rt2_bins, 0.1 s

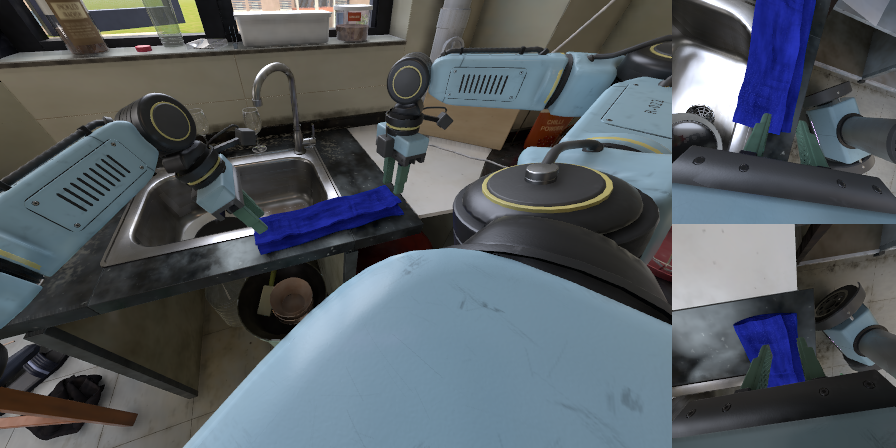R 228 -500 788, -5 3 -100, -85 52 6, 36. L 386 -236 785, -26 -32 -91, -84 54 5, 36. Camera 69 -65 1106, 42 -56 -71, -80 -60 0

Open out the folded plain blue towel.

0 128 128 128 128 128 128 172 128 128 128 128 128 128 172
